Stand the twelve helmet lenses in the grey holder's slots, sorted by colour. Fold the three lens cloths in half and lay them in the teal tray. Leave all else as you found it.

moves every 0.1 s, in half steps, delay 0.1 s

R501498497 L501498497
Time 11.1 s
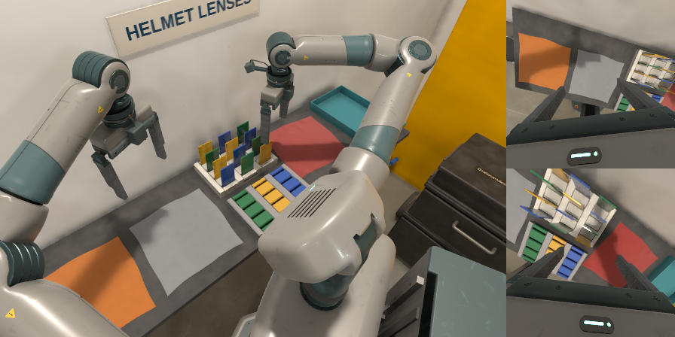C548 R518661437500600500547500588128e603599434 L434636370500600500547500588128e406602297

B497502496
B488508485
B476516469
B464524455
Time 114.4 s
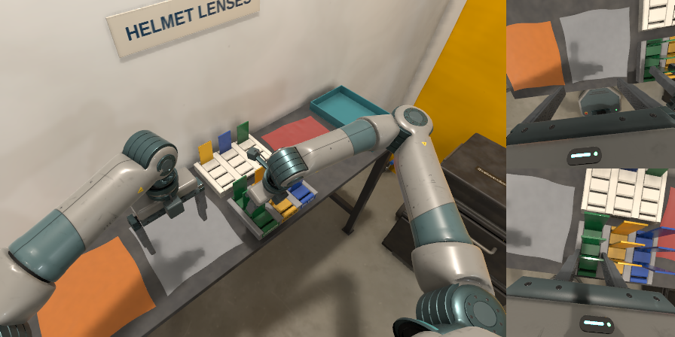C548 R504684380479594527578500562051e596623394 L455658343500600500578500563128e412604271

hold
hold
R501498497500500500515
R501498497500500500513
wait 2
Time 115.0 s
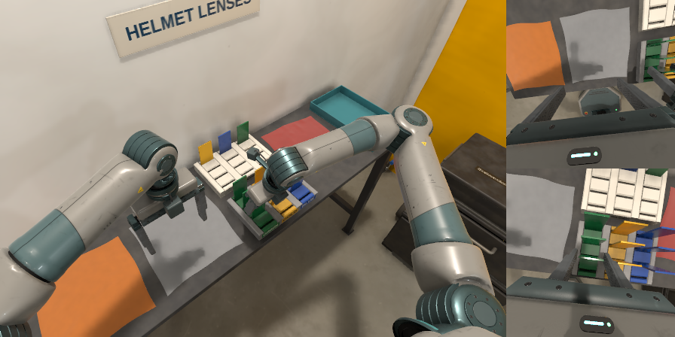C548 R504684380479594527578500562064e596623394 L455658343500600500578500563128e412604271

hold
hold
R499490498
R499482498
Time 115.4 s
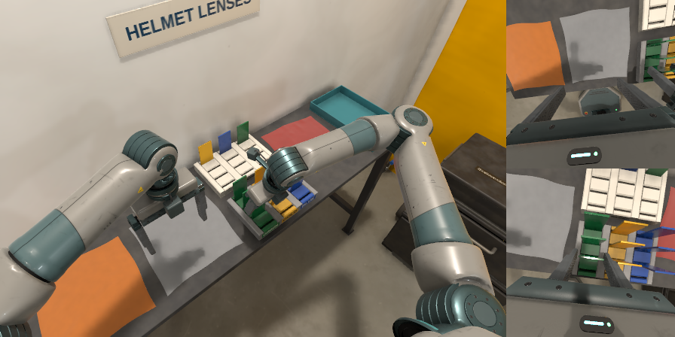C548 R504684380479594527578500562064e596623394 L455658343500600500578500563128e412604271

R498470496
R500462496
R500452496
R499444498
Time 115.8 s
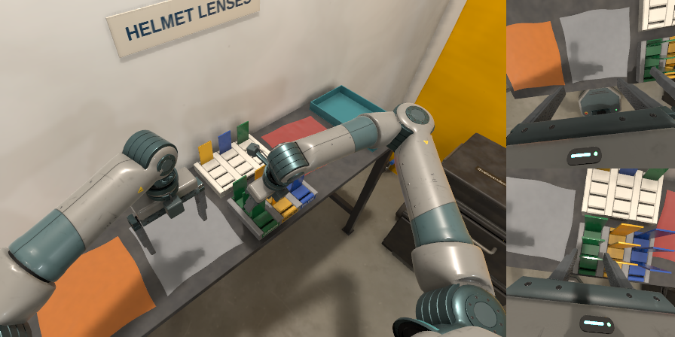C548 R504678380479594527578500562064e596621394 L455658343500600500578500563128e412604271

R496434502501500502500
R491430508
R479440526
R465458545
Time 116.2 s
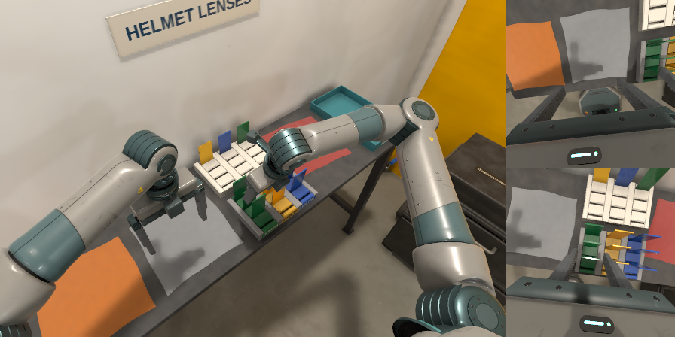C548 R502667382478594527578500562064e595616393 L455658343500600500578500563128e412604271

R452478560
R445490565e461500501
R444496567e459500500
R444498567
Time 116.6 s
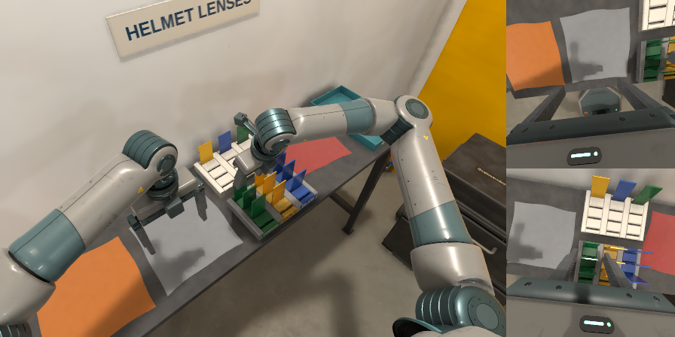C548 R494665392479594526578501562064e590615393 L455658343500600500578500563128e412604271

R447498568
R444498567
R445498569
R444498567
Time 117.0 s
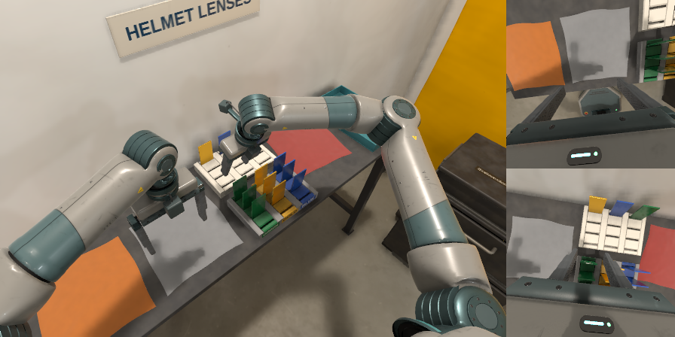C548 R484665404479594526578501562064e582616393 L455658343500600500578500563128e412604271

R445496569
R444496567
R445496569
R444498567
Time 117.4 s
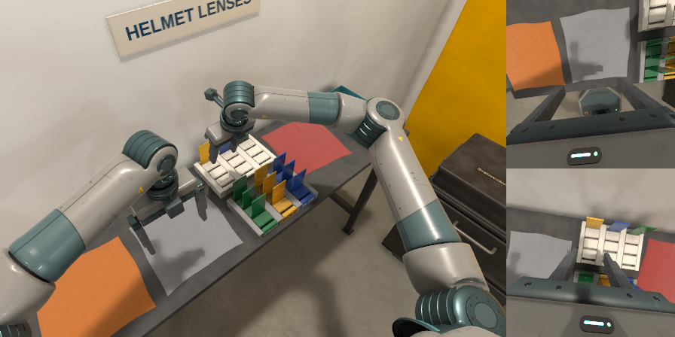C548 R475665416479594526578501562064e573617392 L455658343500600500578500563128e412604271

R444498567
R444498567
R446504567
R451512562
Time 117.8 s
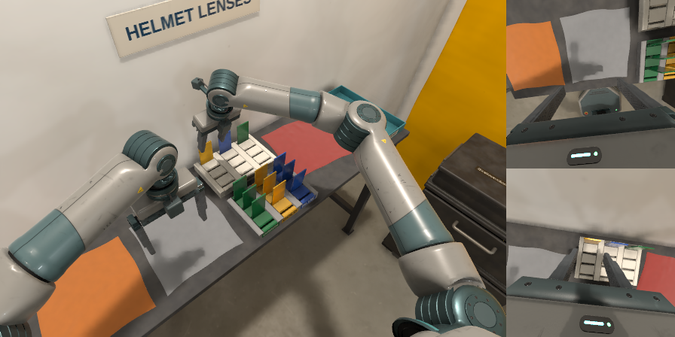C548 R466665428479594526578501562064e561617390 L455658343500600500578500563128e412604271

R461532547
R476552530
R488562514
R498562505
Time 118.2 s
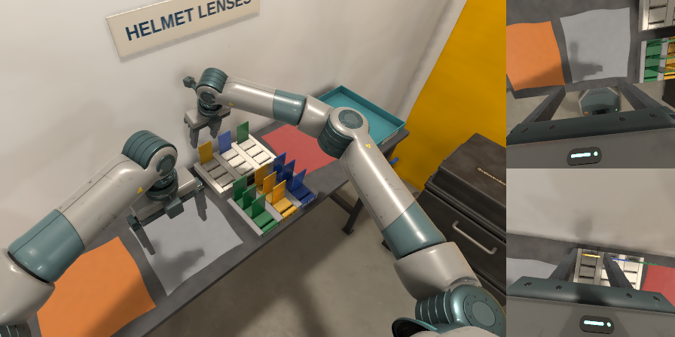C548 R460672434479594526578500562064e555621388 L455658343500600500578500563128e412604271

R500554500
R501546497
R501536497
R501526497
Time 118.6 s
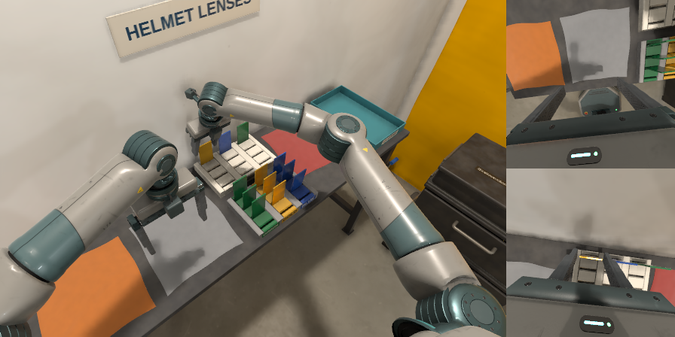C548 R460681435478594527578500562064e556626389 L455658343500600500578500563128e412604271

R501514497
hold
hold
hold
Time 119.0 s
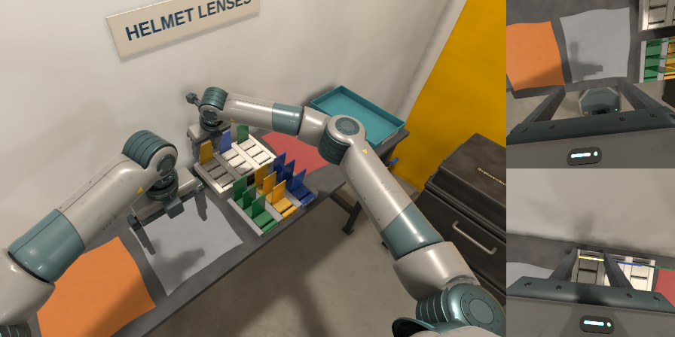C548 R460683435478594527578500562064e556627389 L455658343500600500578500563128e412604271

R501498497500500500496
hold
R501498497500500500496
hold
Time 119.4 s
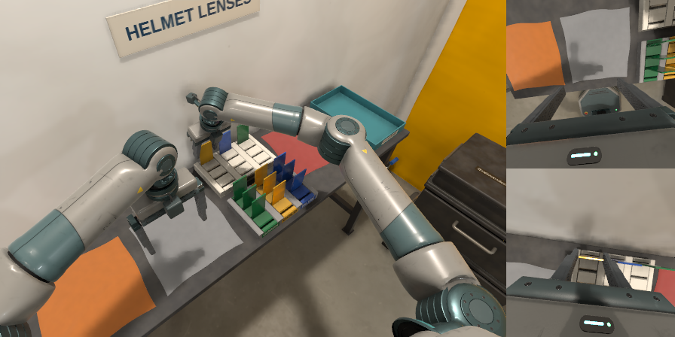C548 R460683435478594527578500562056e556627389 L455658343500600500578500563128e412604271

R501498497500500500496
hold
R501498497500500500496
hold
R501496497502500499496
hold
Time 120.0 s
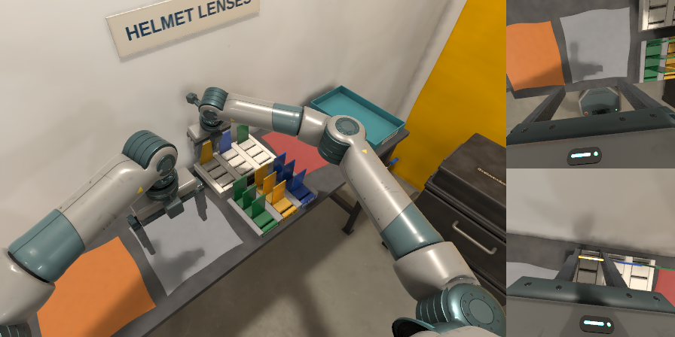C548 R460683435478594527578500562051e556627389 L455658343500600500578500563128e412604271

hold
R501498497500500500500
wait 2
R501488497
R501478497
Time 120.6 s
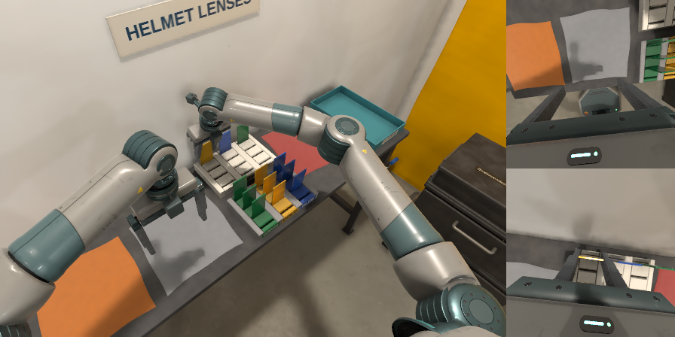C548 R460683435479594527578500562051e556627389 L455658343500600500578500563128e412604271

R501464497
R501454497
R501442497
R501432497
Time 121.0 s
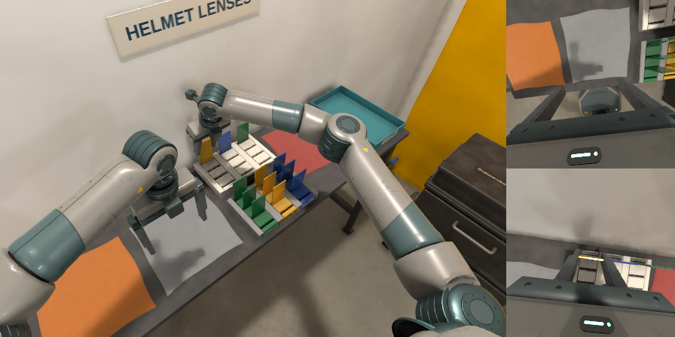C548 R460678435478594527578500562051e555624389 L455658343500600500578500563128e412604271

R501420497
R501410497
R501398497
R506392493
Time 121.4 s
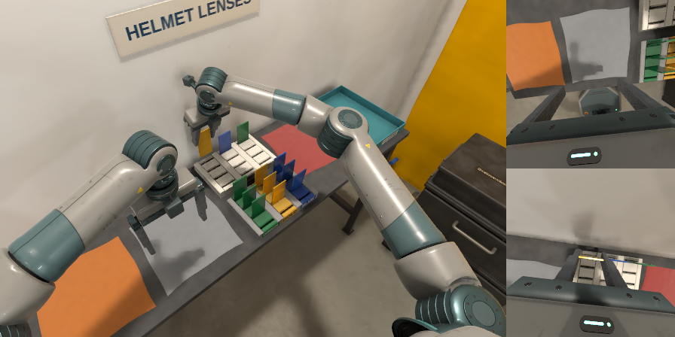C548 R460665435478594527578500562051e553616387 L455658343500600500578500563128e412604271

R526402478
R551422461
R574452444
R587476434
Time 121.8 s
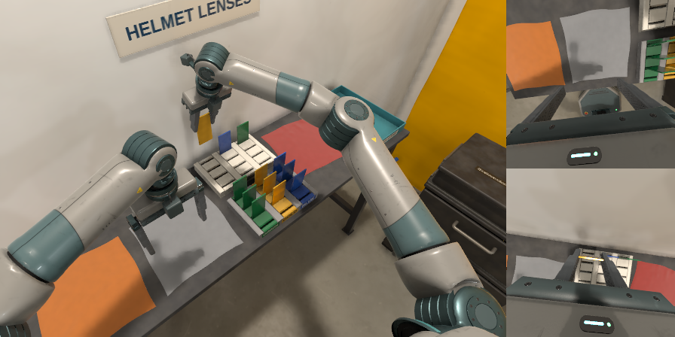C548 R465650431478594528578500562051e560609387 L455658343500600500578500563128e412604271

R593494428e605498522
R594500425
R594500425
R595500422
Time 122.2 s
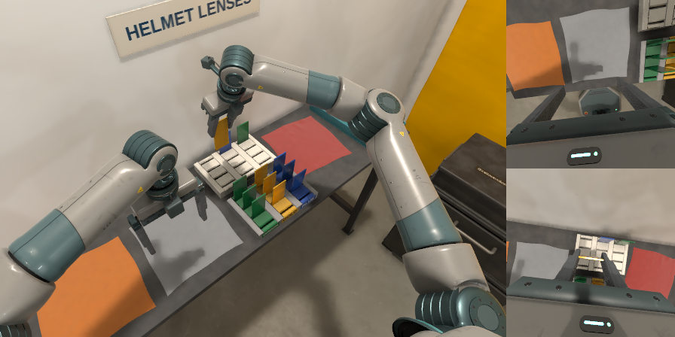C548 R480648420478593528578500562051e578608391 L455658343500600500578500563128e412604271

R594500425
R594500425
R594500425
R593498423
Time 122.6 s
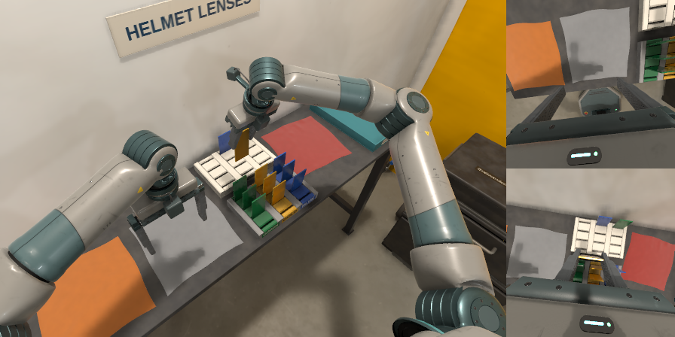C548 R495648408478593528578500562051e594609391 L455658343500600500578500563128e412604271

R595498422e584500492
R595498422
R594500425
R592504426
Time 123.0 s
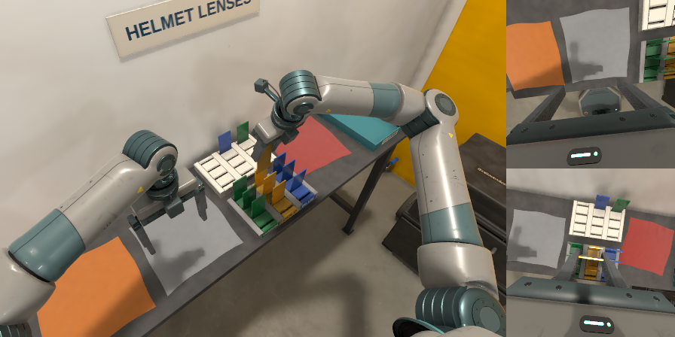C548 R511648396478593528578500562051e608609390 L455658343500600500578500563128e412604271

R581526435
R568552445
R541574463
R521586478e527538502
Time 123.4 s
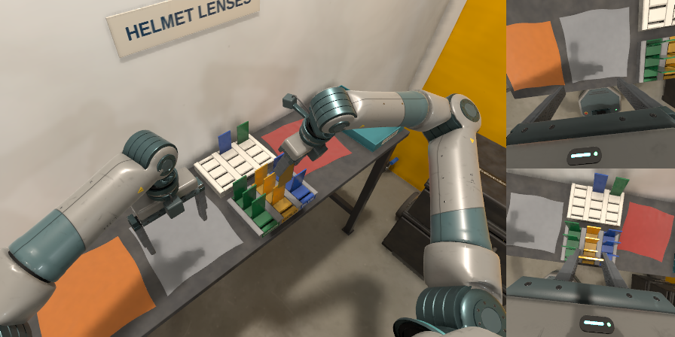C548 R524653386478593528578500562051e618614388 L455658343500600500578500563128e412604271

R505584491
R500578496
R500566496
R501556497
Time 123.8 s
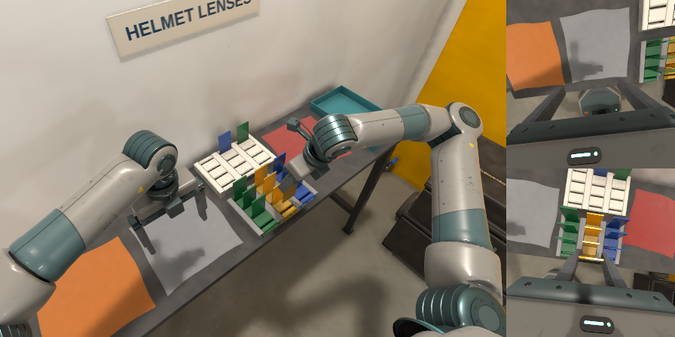C548 R526667384479594527578500562051e620619389 L455658343500600500578500563128e412604271

R500542496
R498530496
R498516496
hold
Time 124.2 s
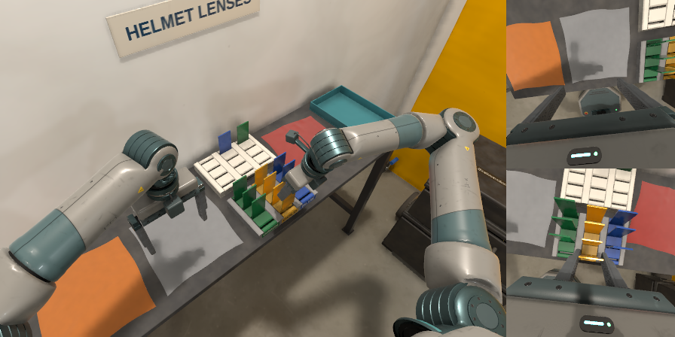C548 R526675384479594527578500562051e621623389 L455658343500600500578500563128e412604271

R501500497
hold
hold
hold
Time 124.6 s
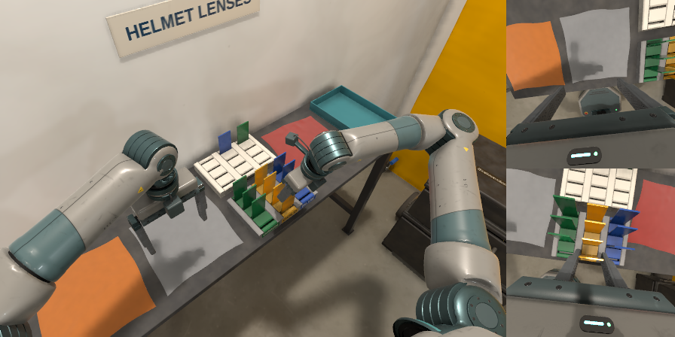C548 R526675384479594527578500562051e621623389 L455658343500600500578500563128e412604271

R499500498
R499504498
R499508498
R498512496
R498512496
